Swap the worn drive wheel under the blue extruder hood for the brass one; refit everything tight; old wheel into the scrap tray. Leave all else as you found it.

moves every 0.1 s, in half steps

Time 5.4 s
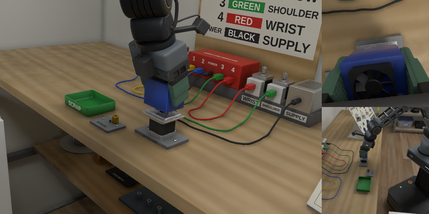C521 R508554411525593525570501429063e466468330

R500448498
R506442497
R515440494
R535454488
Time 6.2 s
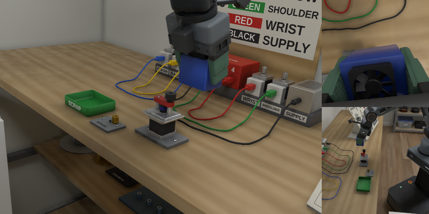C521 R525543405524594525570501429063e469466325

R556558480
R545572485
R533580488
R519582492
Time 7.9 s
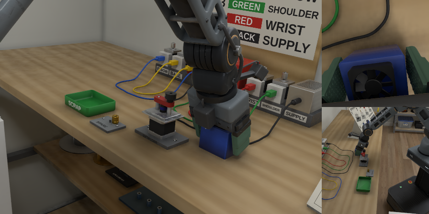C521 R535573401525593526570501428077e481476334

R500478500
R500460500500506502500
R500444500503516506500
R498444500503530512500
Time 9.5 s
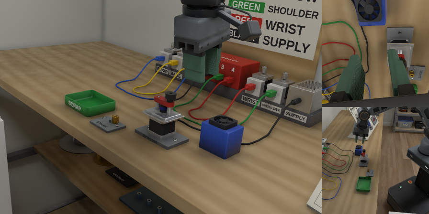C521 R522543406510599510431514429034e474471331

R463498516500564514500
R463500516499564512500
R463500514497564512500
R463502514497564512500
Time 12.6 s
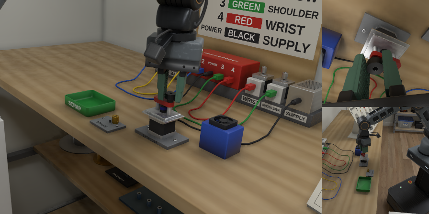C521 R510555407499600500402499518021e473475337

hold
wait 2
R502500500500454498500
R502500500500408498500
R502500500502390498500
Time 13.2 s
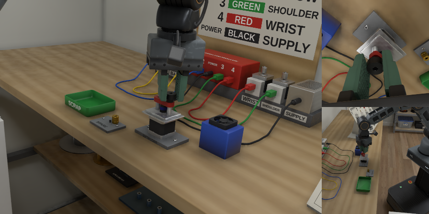C521 R509555407499600500403499474021e473475337

R502500500502390498500
R502500500502390496500
R502500500502388496500
R502500500502390496500
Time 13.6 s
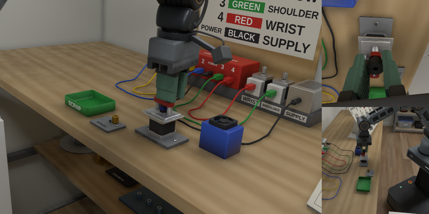C521 R509555407499600500454499411021e473475337

R504500500502392498500
R504500500502390498500
R504500500504390498500
R504500500504390498500
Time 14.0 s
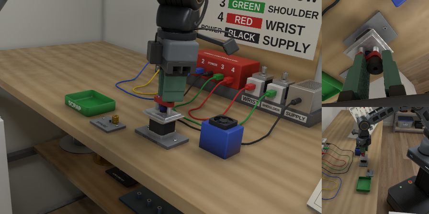C521 R509555407499600499545500411021e473475337

R502498500504390498500
R502498500502390498500
R502498500502390498500
R502498500504390498500
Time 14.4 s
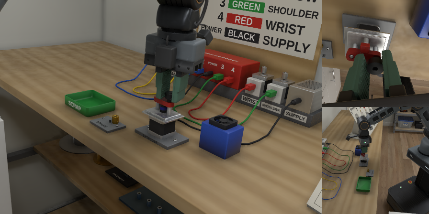C521 R509555407499600500597501474021e473475337

R502498500504392498500
R502498500502390498500
R502498500502392496500
R502498500502390496500
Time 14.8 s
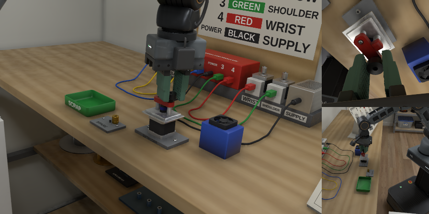C521 R510555407499600500589501546021e473475337

R502498500502390496500
R502498500502392496500
R502498500502390496500
R502498500502390496500
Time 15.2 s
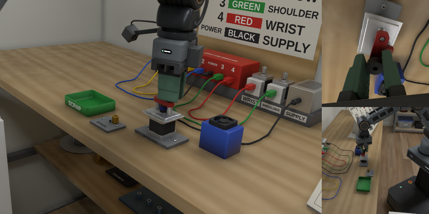C521 R510555407499600500526501597021e473475337

R502498500502400498510
R502498500502436498508
hold
hold
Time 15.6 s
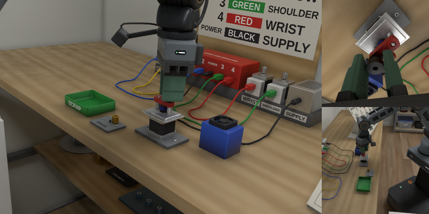C521 R510555407500600500487500599031e473475337

hold
hold
hold
hold
R500500500500546502500
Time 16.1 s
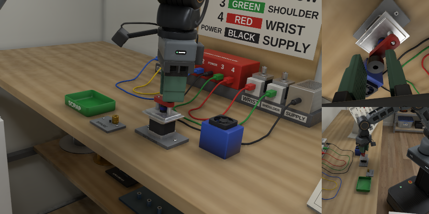C521 R510555407500600500488500599029e473475337

R500500500500592502500
R500500500498606502500
R498500500498606502500
R498500500500608502500
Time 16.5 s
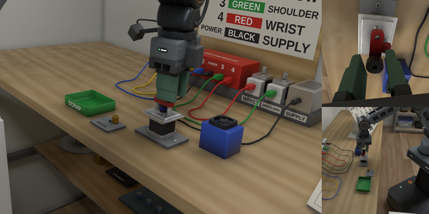C521 R510555407499600500559500581029e473475337

R500500500500608502500
R500500500498608502500
R500500500498608502500
R500500500498608502500
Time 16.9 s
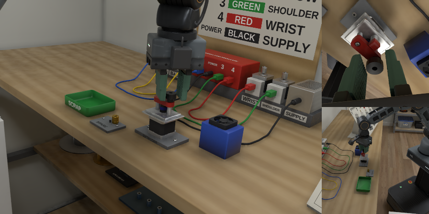C521 R510555407500600500599500512029e473475337

R500500500500608502500
R500500500500606502500
R500500500498606502500
R500500500498608502500
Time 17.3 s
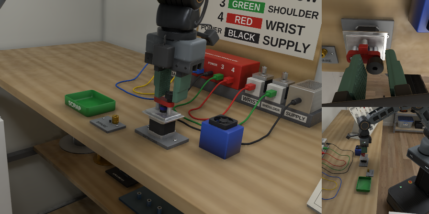C521 R510555407499600500576500435029e473475337

R500500500500608502500
R500500500500608502500
R500500500498608502500
R500500500498608502500
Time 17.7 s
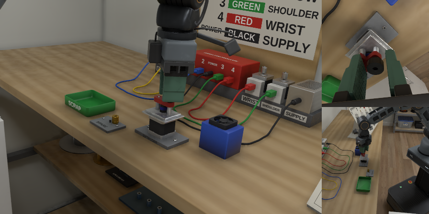C521 R510555407499600500494500400029e473475337

R498500500500608502500
R500500500500608502500
R500500500498608502500
R500500500498608502500
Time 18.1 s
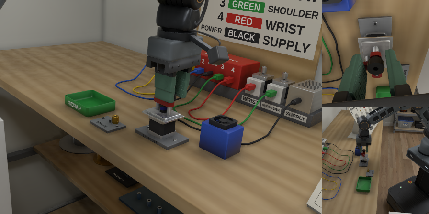C521 R510555407499600500429499430029e473475337

R500500500500606500500
R500500500500608500500
R500500500500600502471
R500500500500566502500
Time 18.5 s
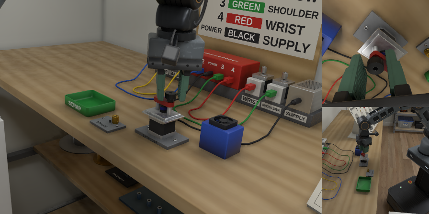C521 R510555407500600500400500502029e473475337

R500500500500530500500
R500498500500514500500
R500498500500502500500
R500498500500458500500
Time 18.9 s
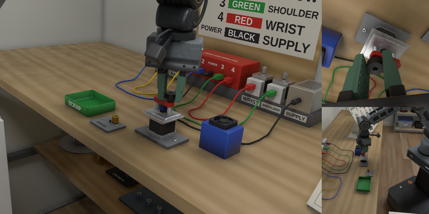C521 R510555407500600500401500516021e472475337

R500498500500414498500
R500498500500396498500
R500498500500390498500
R500498500502390498500
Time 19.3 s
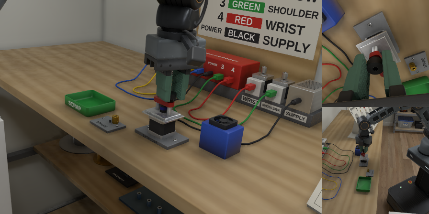C521 R509555407499600500416499445021e473475337

R500498500502390498500
R500498500502390496500
R500498500502390496500
R500498500502392498500
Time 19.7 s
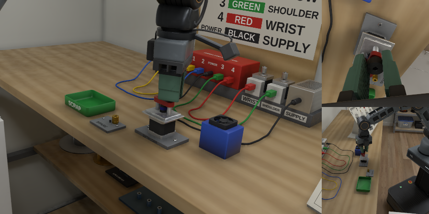C521 R509555407500600499485499401021e473475337

R500498500502392498500
R500498500502390498500
R500498500502392498500
R500498500502392498500
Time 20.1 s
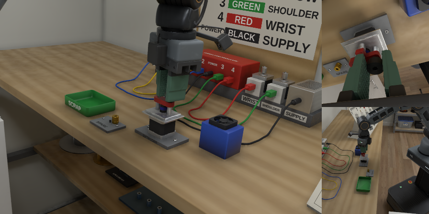C521 R509555407500600499563500422021e473475337

R500498500502390498500
R500498500502390500500
R500498500502390498500
R500498500502392498500
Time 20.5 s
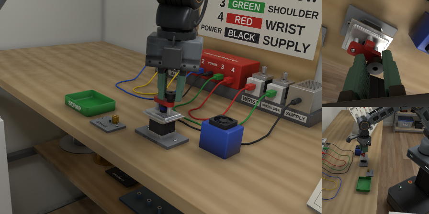C521 R510555407500600500600500495021e473475337

R500498500502392498500
R500498500502390498500
R500498500502390498500
R500498500502390496500
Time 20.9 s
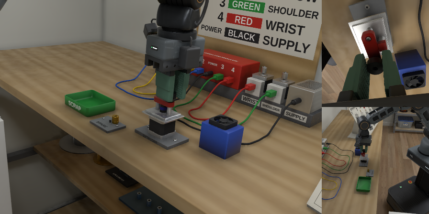C521 R510555407499600500571501571021e473475337

R500498500502390496500
R500498500502392498500
R500498500502400498510
R500498500502438498508
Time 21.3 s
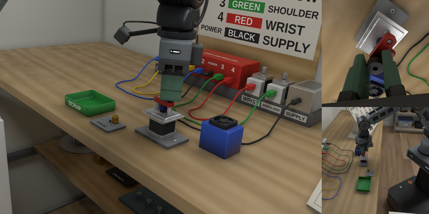C521 R510555407499600499492501600021e473475337

hold
R500498500502496500500
hold
hold
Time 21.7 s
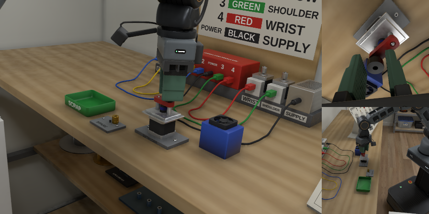C521 R510554407499600500487500599029e473475337

hold
hold
R500500500500546500500
R500500500500592500500
R500500500500606502500
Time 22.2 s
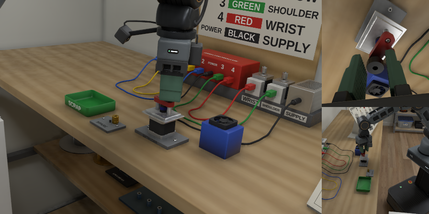C521 R510554407500600500522500598029e472475337

R500500500498606502500
R500500500498608502500
R498500500500608502500
R500500500500608502500
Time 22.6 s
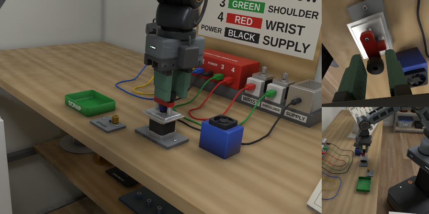C521 R509555407500600500587500550029e472475337

R500500500498606502500
R500500500498608502500
R500500500500608502500
R500500500500608502500
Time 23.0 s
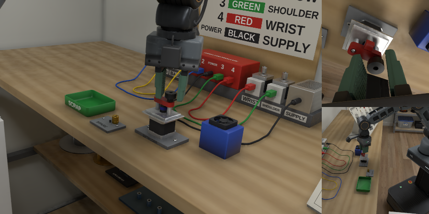C521 R509555407500600500596500471029e472475337

R500500500500608502500
R500500500498606502500
R500500500498608502500
R500500500500608502500
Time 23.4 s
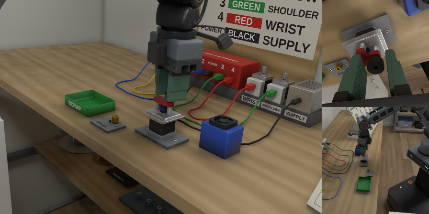C521 R509555407500600500544500410029e473475337

R500500500500608502500
R500498500500608502500
R500500500498608502500
R500500500498608502500
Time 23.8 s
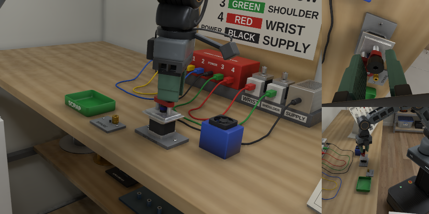C521 R509554407499600500464500407029e473475337

R500500500500608502500
R500500500500608502500
R500500498498608502500
R500500500498608502500
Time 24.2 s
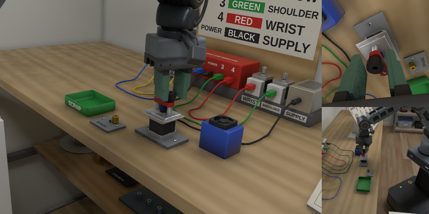C521 R509554407499600500407499464029e473475337

R500500500500600500471
R500500500500566500500
R500500500500528500500
R500500500500514500500
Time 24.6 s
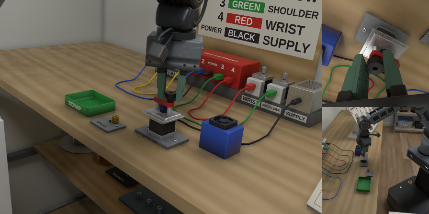C521 R510555407500600500401500514022e472475337

R500500500500502500500
R500500500500460500500
R500500500500416498500
R500500500500398498500
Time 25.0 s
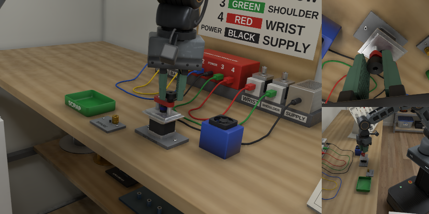C521 R510555407499600500401499486021e473475337

R500500500502394498500
R500498500502394498500
R500498500502394498500
R500498500502394496500
